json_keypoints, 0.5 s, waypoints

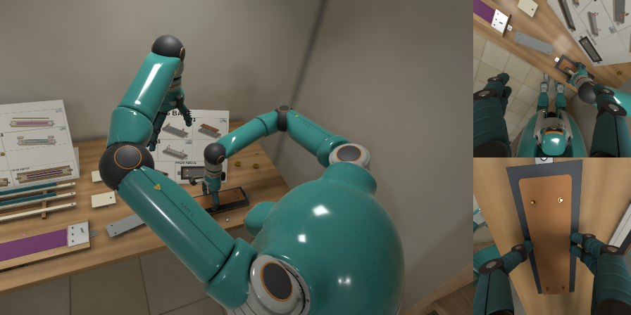R 411 -105 837, -1 -2 -100, 85 -52 0, 56, tips 0 -38 146, 12 34 146, -12 35 146. L 486 25 1182, 0 0 -100, 0 -100 0, 126, tips 0 75 145, 12 -74 147, -12 -74 147. Base. Camera -6 478 1700, 38 -65 -66, -79 -60 14
{"right": {"points": [411.9, -102.1, 956.9, 378.4, -85.1, 836.8, 443.0, -124.8, 837.1], "thumb": [0.0, -38.3, 145.6], "index": [11.5, 34.3, 146.4], "middle": [-11.5, 34.9, 146.4]}, "left": {"points": [485.8, 24.8, 1301.5, 486.2, -48.3, 1181.6, 485.9, 97.8, 1181.5], "thumb": [0.0, 75.1, 145.4], "index": [11.5, -74.1, 146.5], "middle": [-11.5, -74.1, 146.5]}, "base": [0.0, 0.0, 0.000]}

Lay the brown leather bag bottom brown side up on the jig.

{"right": {"points": [411.9, -102.7, 961.5, 375.2, -83.8, 841.4, 446.2, -127.5, 841.7], "thumb": [0.0, -42.8, 145.8], "index": [11.5, 38.4, 146.5], "middle": [-11.5, 39.1, 146.7]}, "left": {"points": [495.6, 43.3, 1254.2, 507.8, -13.4, 1134.2, 483.9, 100.1, 1134.2], "thumb": [0.0, 58.3, 145.9], "index": [11.5, -53.0, 147.0], "middle": [-11.5, -53.0, 147.0]}, "base": [0.1, 0.0, 0.000]}
